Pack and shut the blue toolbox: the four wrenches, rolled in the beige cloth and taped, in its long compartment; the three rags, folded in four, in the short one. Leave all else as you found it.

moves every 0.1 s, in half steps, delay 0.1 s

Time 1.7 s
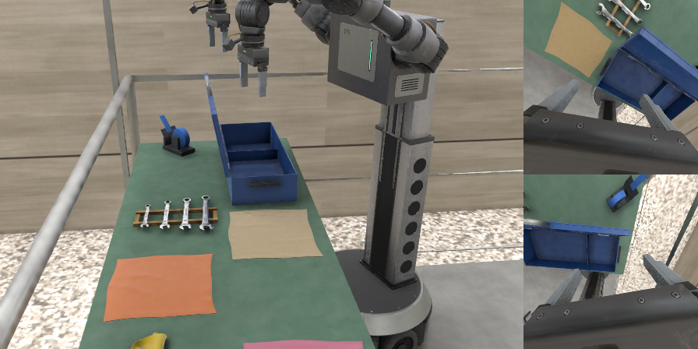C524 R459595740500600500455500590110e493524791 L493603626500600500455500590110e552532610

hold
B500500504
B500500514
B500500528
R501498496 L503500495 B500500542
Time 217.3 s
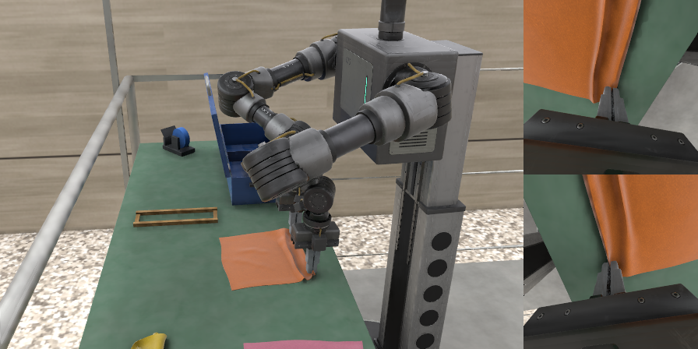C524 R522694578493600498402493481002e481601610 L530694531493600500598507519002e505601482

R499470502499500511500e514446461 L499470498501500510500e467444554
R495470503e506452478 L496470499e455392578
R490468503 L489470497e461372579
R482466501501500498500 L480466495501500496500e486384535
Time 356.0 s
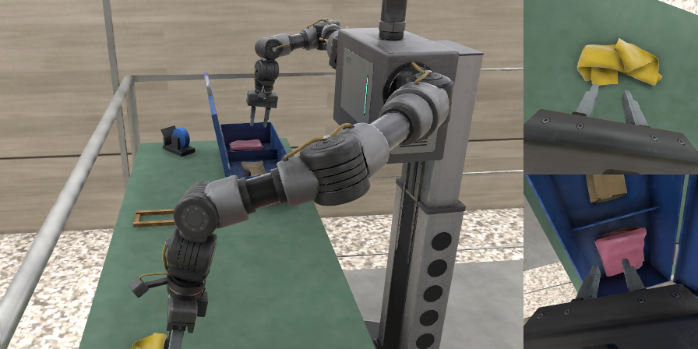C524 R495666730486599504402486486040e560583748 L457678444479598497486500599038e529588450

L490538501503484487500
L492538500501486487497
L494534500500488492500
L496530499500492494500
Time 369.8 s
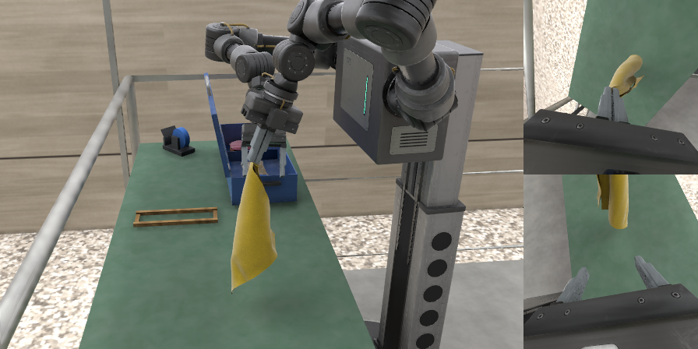C524 R500638552501578438400495492078e469572648 L495606501464593489589537527002e550525458

R498502486498498499496 L502498506498468501500e479474537
R498502486 L501498504500466500500
R498502486497500497495 L501498504500466500500e486470541
R500502484 L502498506500464500500
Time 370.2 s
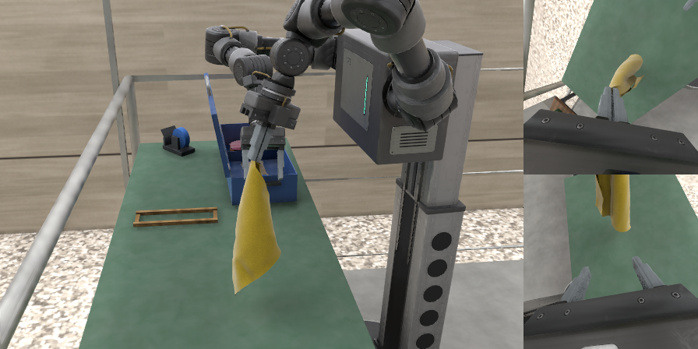C524 R500639549502577436401496491069e469574647 L495605502468593481580538547002e545520465

R500504485499500498496 L502496506500464500500
R500504485499498498500 L503498505500464500500
R498504484498498499496 L503498505500462500500e483482538
R498502484498500499500 L503498505500464500500e489476542
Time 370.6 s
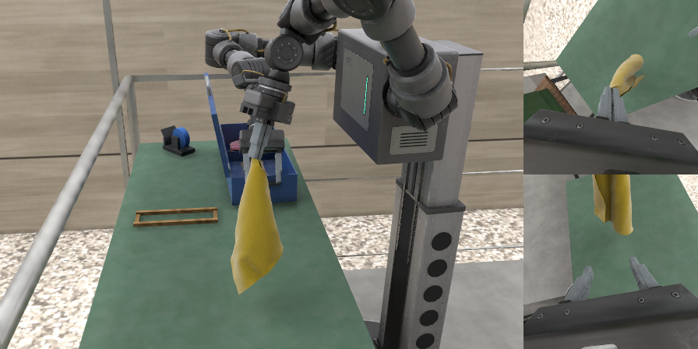C524 R500639546504576436401497490061e469576645 L495605503474592472564538567002e541516473

R498502486497500497496 L502498506500464500500e493472545
R500502485 L504498507500466500500
R500502485498500499497 L504498507500468500500
R498502486 L503498503502470499500
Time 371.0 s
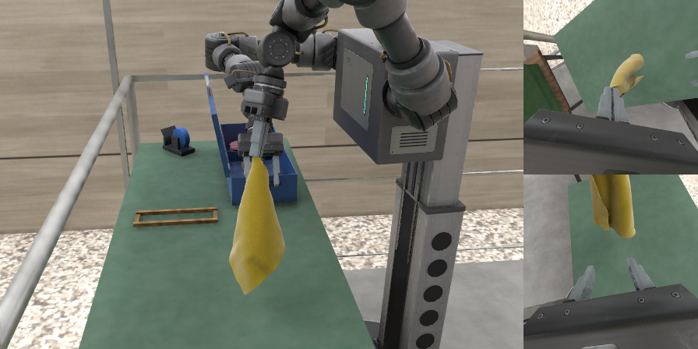C524 R500640542506575434401499490054e469578643 L496604504482592466544538581002e539511482

R499502488499498498497 L503498503502472499500
R499502490499498498500 L503498503500476500500
R500500492 L501498504498480501500
R500500494 L501498504500484500500
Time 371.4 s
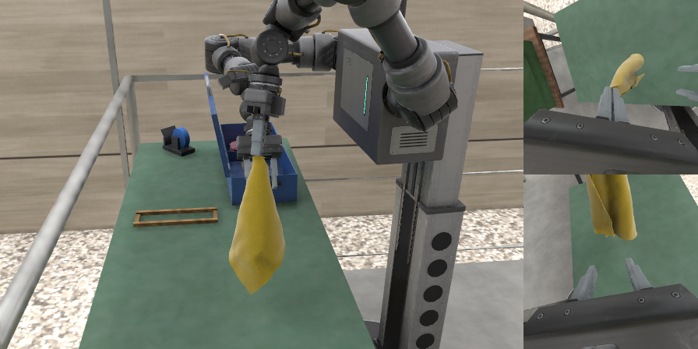C524 R499641540507575434401500489051e470580642 L496604505489593464527538589001e537511486

R501500496498500499500 L501500504500488500500
R501502496 L502500501500492500500e499496511
R499500498500500500503 L500500500500494500500
hold
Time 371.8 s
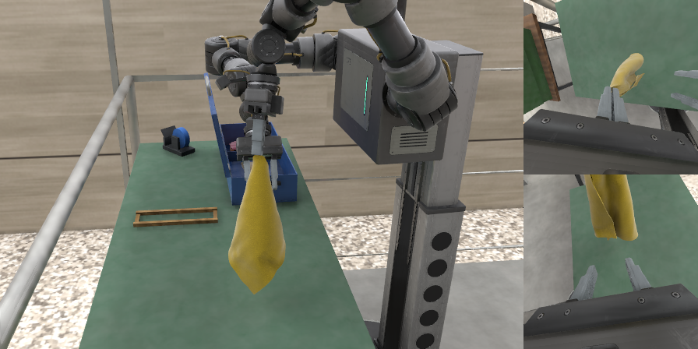C524 R499641539508574433401501489051e470581641 L497604506492593463520538590001e535510488

hold
R500500500500500500496
hold
hold
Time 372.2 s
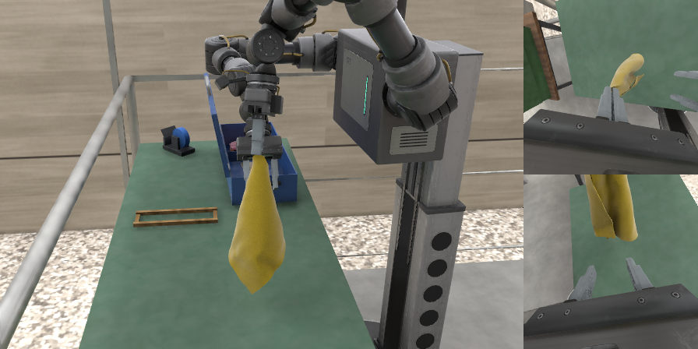C524 R499641539507574433401500489052e470580641 L496604506492593463519538591001e535510489

hold
hold
hold
hold
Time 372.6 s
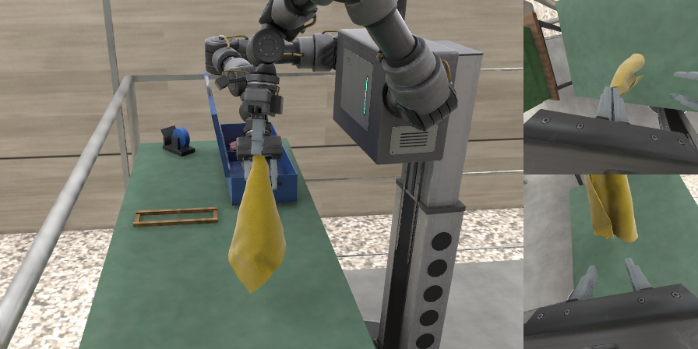C524 R499641539507574433401500489051e470580641 L496604506492593463519538591001e535510489

hold
R499500490500494500497
R497502480500488500504
R497502472500482500500
R497502466500478500496e502498475
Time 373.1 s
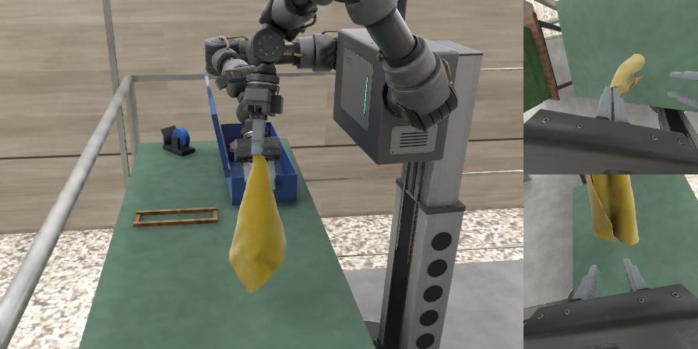C524 R499641536511574434401500483045e470581640 L497604506492593463519538591001e535510489

R496504462500476500500e504496468
R494504460498474501497e507498463 Le504500501
R494504462498474501500
R496504462500476500500
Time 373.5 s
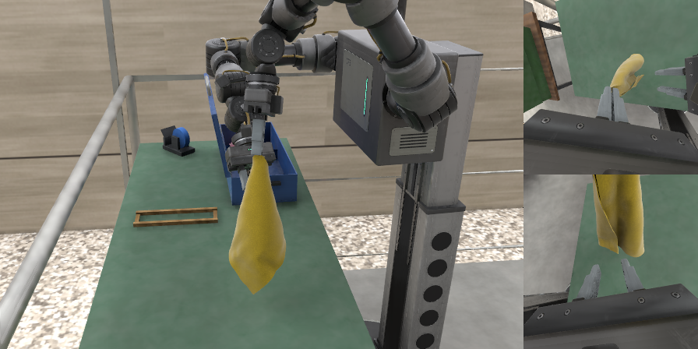C524 R498642528524574437406500465038e471581633 L496604506492593463519538591001e536510489

R497506466500482500500
R498506469500488500500
R500506475500492500500
R503508481501498502503
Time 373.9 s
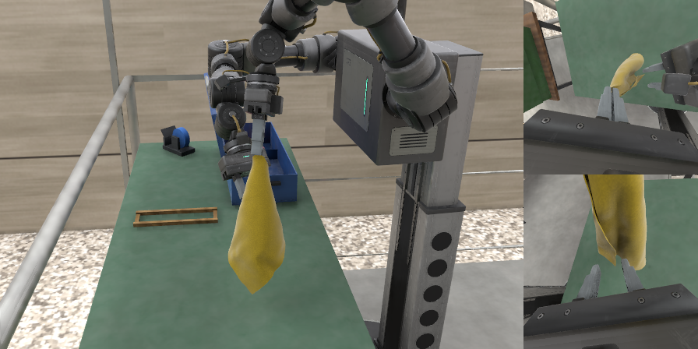C524 R497643520532574441412501453038e473580624 L496604506492593463519538591001e536510489

R504512484
R507516486500500500495
R507518488
R509518487
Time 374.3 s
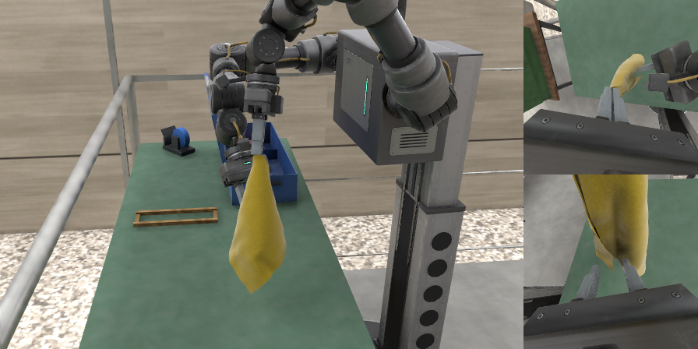C524 R498646517532574441412500453037e475582620 L497604506492593463519538591001e536510489

R510516489
R508514492
R504512493
R505510495
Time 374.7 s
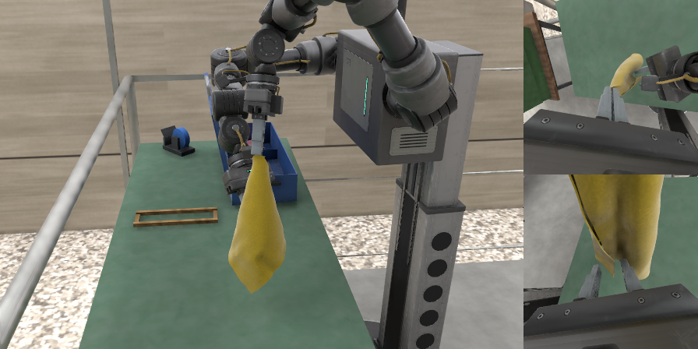C524 R500650515532574441412500453036e476585617 L496604506492593463519538591001e536510489

R503506497
hold
hold
hold
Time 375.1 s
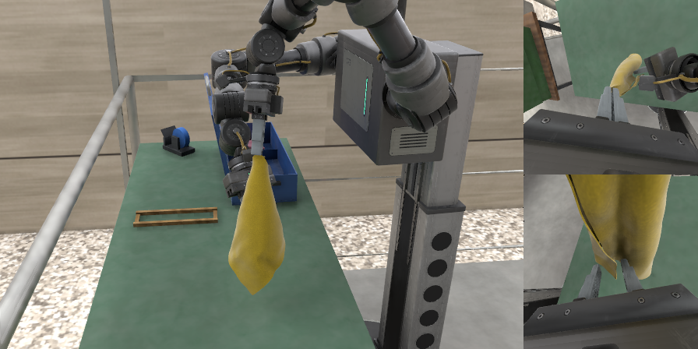C524 R500651514532574441412500453036e476586616 L496604506492593463519538591001e536510489

hold
hold
R501500502500500500495
R502500501500500500486
R504500501
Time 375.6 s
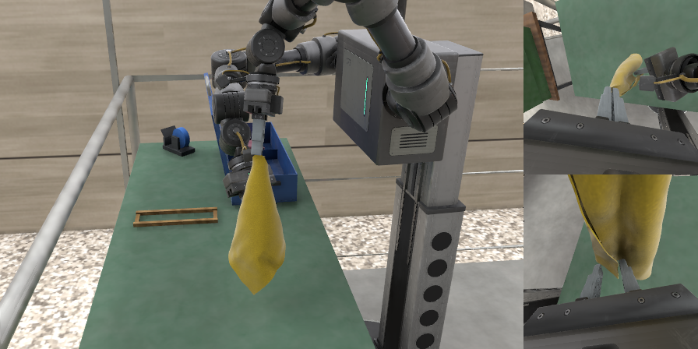C524 R500651514532574441412500453024e476586616 L496604506492593463519538591001e536510489

R504500501500500500489
R505502503
R505502503500500500496
R504500501
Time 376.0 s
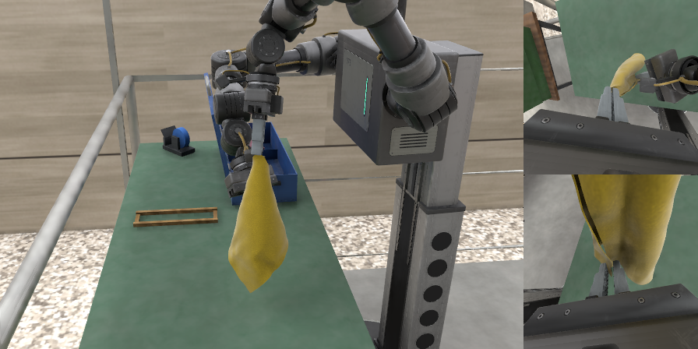C524 R501651514532574441412500453005e476586617 L496604506492593463519538591001e536510489

R504500501
hold
hold
R500500500500500500495
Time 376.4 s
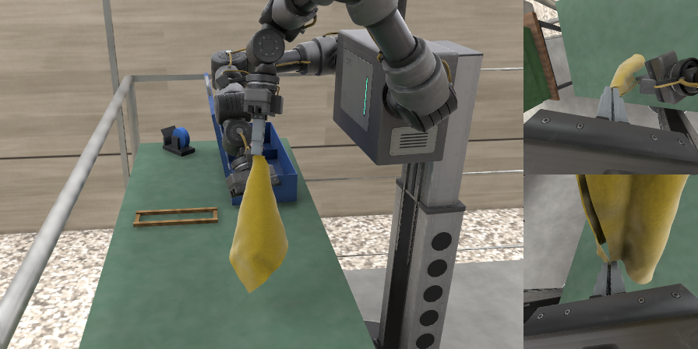C524 R502651515532574441412500453004e476586617 L496604506492593463519538591001e536510489

hold
R502500501
hold
hold
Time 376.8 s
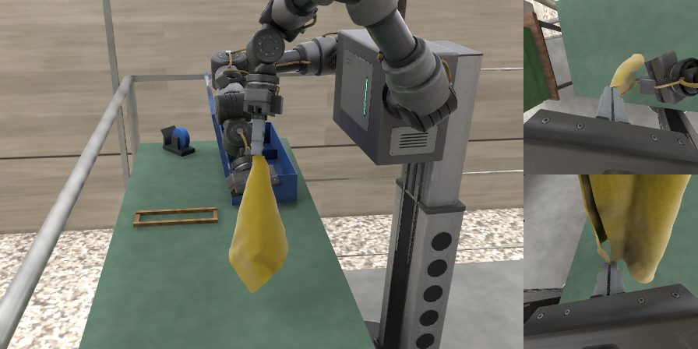C524 R502651515532574441412500453002e476586617 L496604506492593463519538591001e536510489

hold
hold
hold
hold
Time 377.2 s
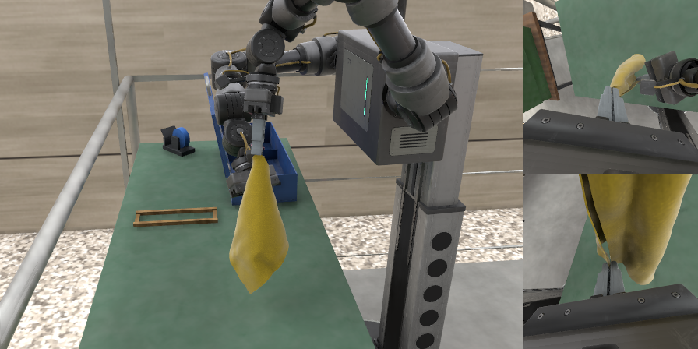C524 R502651515532574441412500453002e476586617 L496604506492593463519538591001e536510489

hold
hold
hold
hold
hold
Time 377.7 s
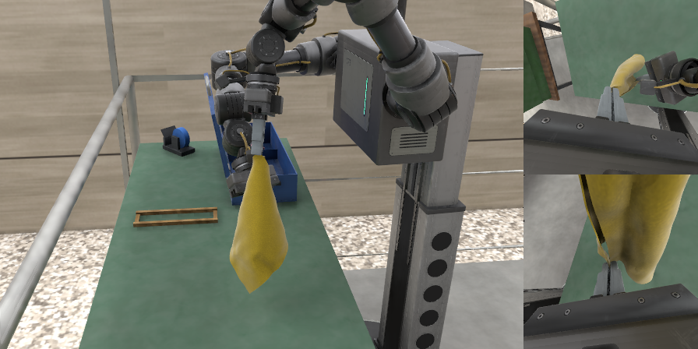C524 R502651515532574441412500453002e476586617 L496604506492593463519538591001e536510489

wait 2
R499498513501502502500 L501502504502502499500
R497494526503506505500 L502504508504502501500
R493492537508508506500 L501506512505502503500
R493492543510508506500e489470522 L500508515505504503500
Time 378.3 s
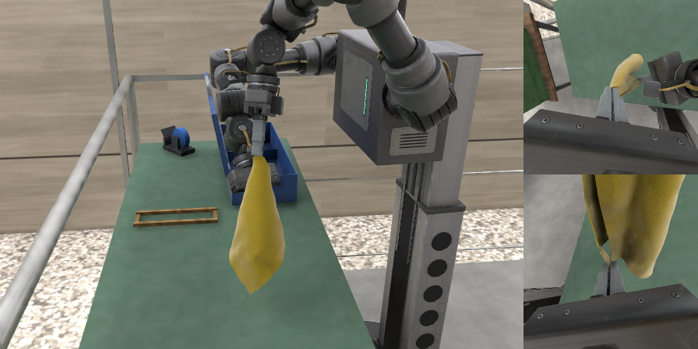C524 R502650518528576442410499455002e475585619 L497605507491593465520536591001e536511488

R492494550510508508500 L500510516507506502500
R492492556511510510500 L500512516509506502500
R493492560513512509500 L500514516509504502500
R490490563513512511500 L501514518509504504500
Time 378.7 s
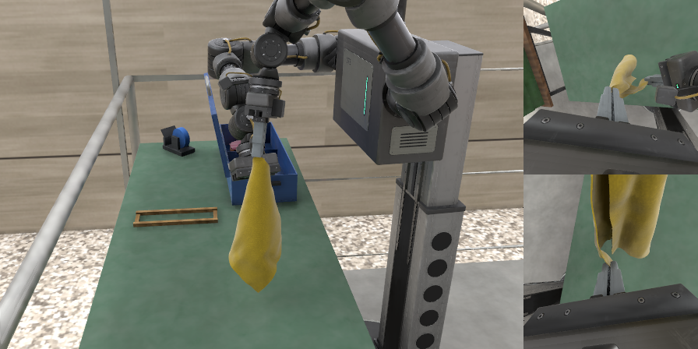C524 R500649529519582446408497462002e473579625 L496607510488595470523532592002e535512486

R490488563513512511500 L501514520509506504500
R491486560513512511500e499456519 L501514520509506504500
R491488558513512509500e501452518 L501514520511506503500
R492488556515512509500e502458514 L501514518511506503500
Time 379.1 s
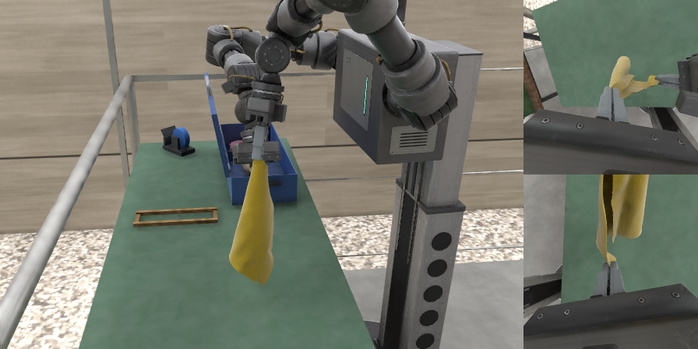C524 R498646543508588453405492470002e472572631 L497610514485596477526526593002e534514484

R492486550515510509500e504464507 L500514516509506502500
R491482546513508509500e506458507 L501514518509506502500
R493480545513508509500 L501516518509506504500
R493476545513510511500 L501518518509506504500
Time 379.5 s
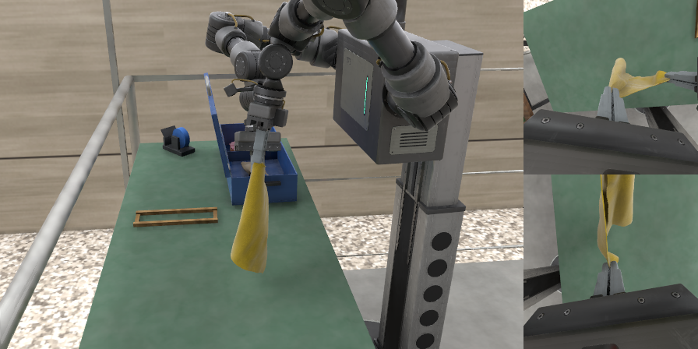C524 R496643554499592461404489476002e473563634 L497614518482597485530520593002e533516481

R493472543513510511500 L501520518511506503500
R491470544515510510500 L499522519511506503500
R490468542515508509500 L501522518511506503500
R490466542515508509500 L501522520511506503500
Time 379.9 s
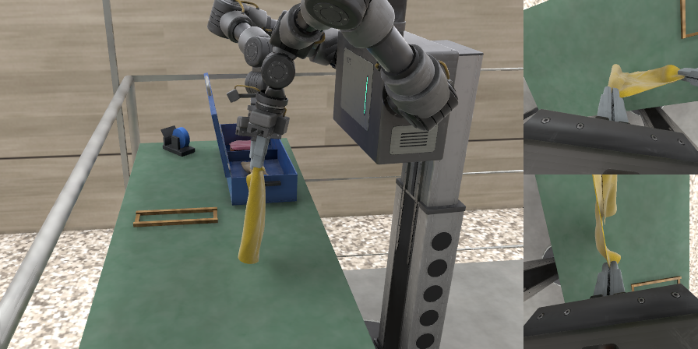C524 R494637563489595471403483482002e475552634 L497618522479598493533514593002e532520478

R492466539513508509500 L501520520511506503500
R493468537513508509500 L501518518509506504500
R492470533513508509500 L500518515509506504500
R495474528510506508500e524450498 L501516512507506504500
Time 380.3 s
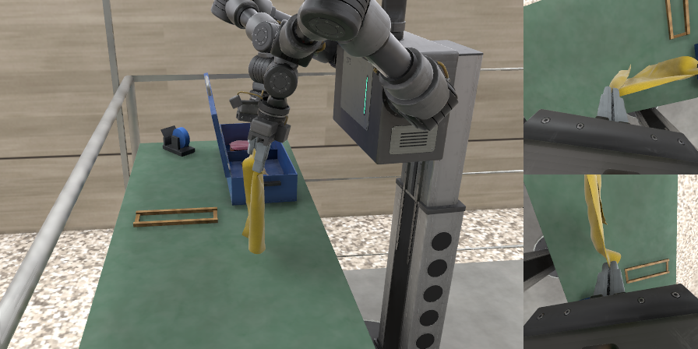C524 R493630572481596481403479485002e479543635 L497623526477597501537508592002e530524475

R495480522507506504500e527450499 L500512508507504502500
R496484518507504502500e521462501 L502508506504502501500
Re511482501 L501504504
R498498507 L500502500
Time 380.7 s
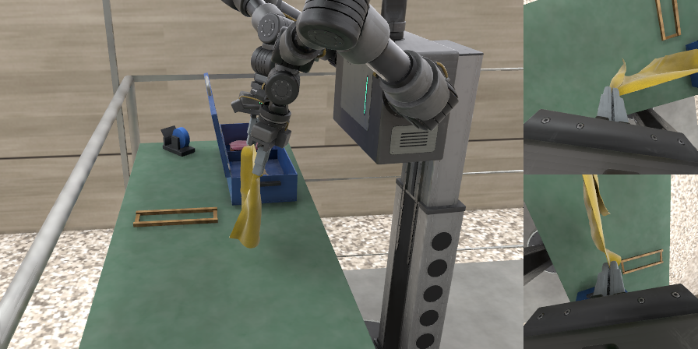C524 R492625575478597487404476487002e484533635 L497625529475597507540504592002e528528472

R497500505501500502500
hold
hold
hold
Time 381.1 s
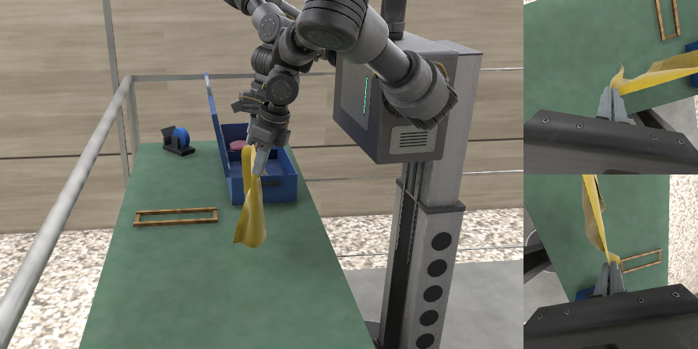C524 R492625576477596487404475487002e484532635 L496625529475597507540504592002e528528472

hold
hold
hold
hold
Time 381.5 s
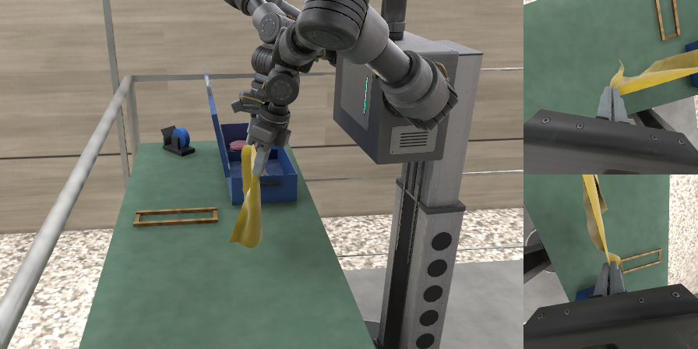C524 R492625576477596487404475487002e484532635 L497625529475597507540504592002e528528472

hold
hold
hold
hold
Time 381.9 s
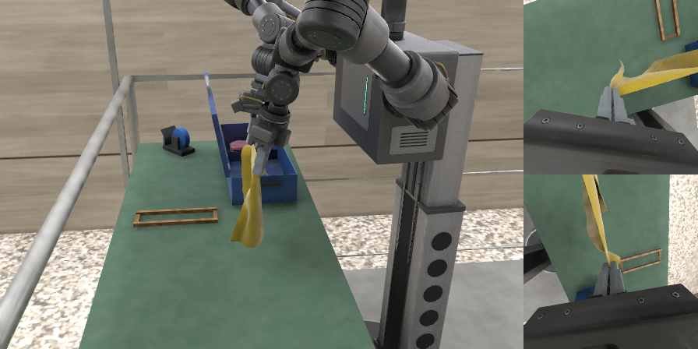C524 R492625576477596487404475487002e484532635 L497625529475597507540504592002e528528472

hold
hold
hold
hold
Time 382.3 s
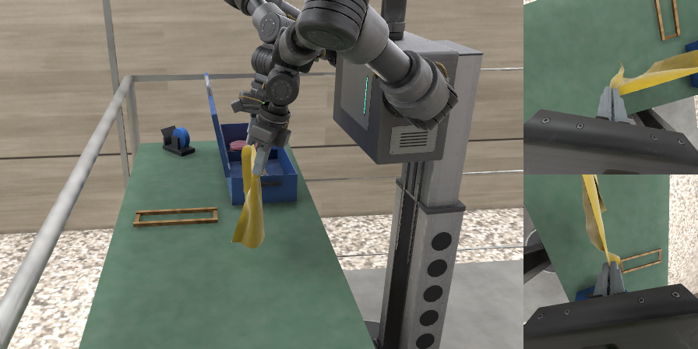C524 R492625576477596487404475487002e484532635 L497625529475597507540504592002e528528472

hold
hold
hold
hold
hold
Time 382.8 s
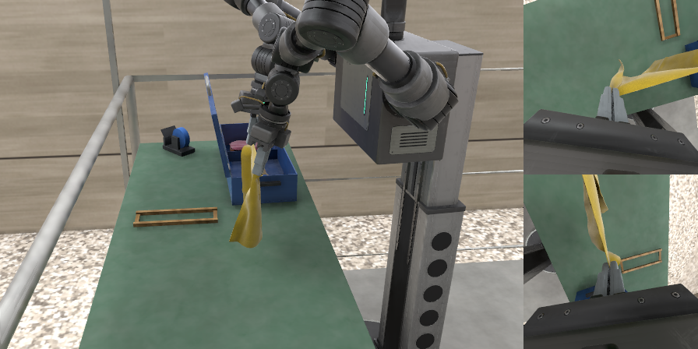C524 R492625576477596487404475487002e484532635 L497625529475597507540504592002e528528472

hold
hold
hold
hold
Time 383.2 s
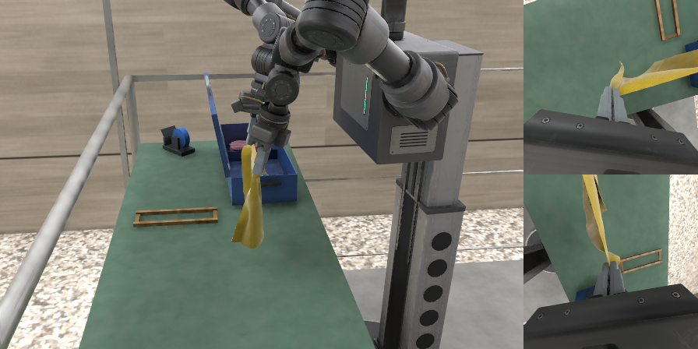C524 R492625576477596487404475487002e484532635 L497625529475597507540504592002e528528472

hold
R492500500500502500500 L492500494499496498500
R485500498499504498500 L483500490501494498500
R478502495499504498500 L472502489505490495500
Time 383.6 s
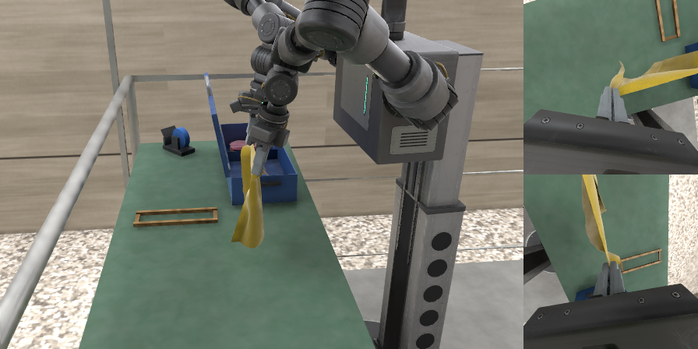C524 R491625576477596487404476488002e484532635 L495625529475597507538503592002e528528472

R472502495499504498500 L466502488504488493500
R467502494499504498500 L461500487506486492500e497506497
R467500492499506498500 L457500487506484492500e497508497
R464500491498506499500 L455500487506482492500e493514496
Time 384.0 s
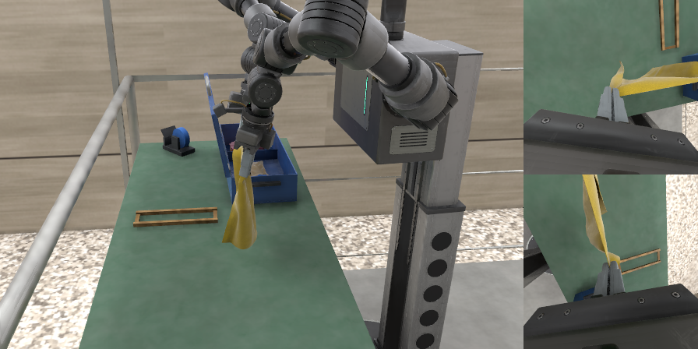C524 R485626574479597487403477491002e483534636 L488625527480597510530496595002e528531470

R462500489498506499500 L455500485508482492500e489516499
R462500489499506496500 L452500484508482492500
R462502489499506496500 L450500484508480492500
R464502489499506498500 L453500486506480492500
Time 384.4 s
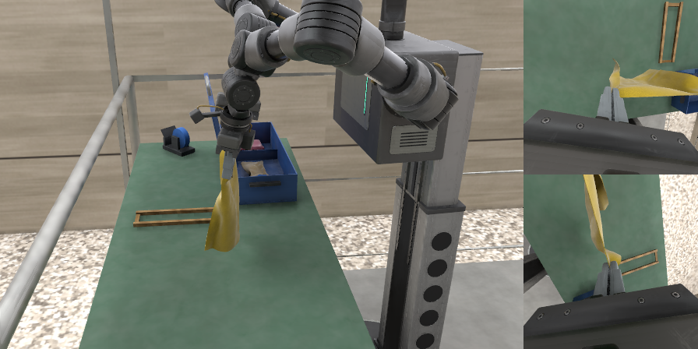C524 R477625572480597487402479495002e481536637 L478625524484598514516489598002e526534469

R466500490499506498500 L455498487506482492500
R468500490499506498500 L460500488506482492500
R468500488499506498500 L461500486506482490500
R469502485500506500500 L459500484506480490500e477526508
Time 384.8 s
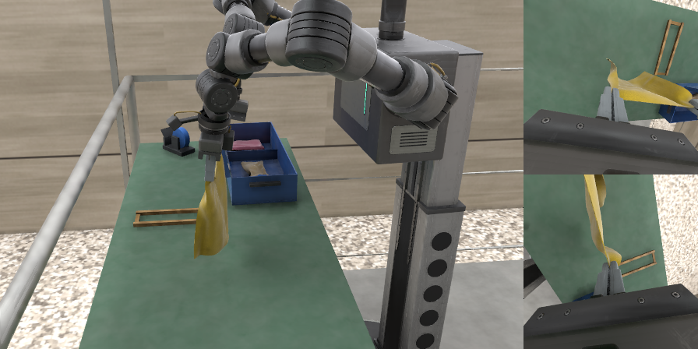C524 R470625569481597488402481500002e480538636 L468625521489598517502483599002e522537471

R469502485500506500500 L459502484506480490500
R469502483499508498500 L458504482506478490500
R468502482499508498500 L458502482506478490500
R469502483499506498500 L459502484506478490500
